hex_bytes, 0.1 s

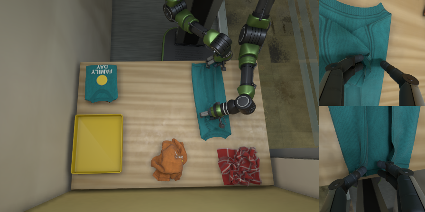R 314 1062 482, -20 98 -1, -98 -20 -8, 23, tips 0 -21 145, 12 20 147, -12 20 147. L 267 1059 186, -23 97 -5, -97 -24 -7, 38, tips 0 28 146, 12 -27 147, -12 -27 147. Base. Camera 1093, 1 97 22, 100 -1 0

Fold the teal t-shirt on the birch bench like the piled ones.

7FE823806800800800D0980080080080080080080080080080584B814800800800B2B800800800800800800800800800800800800
